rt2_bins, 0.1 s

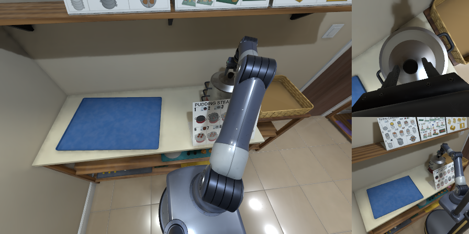R 694 -285 1067, 29 -7 -96, -25 -97 0, 62. Base. Head -6 54. Camera 14 145 1593, 58 -6 -81, -10 -99 0

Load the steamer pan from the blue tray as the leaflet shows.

0 125 129 139 128 128 128 19 128 128 128 128 128
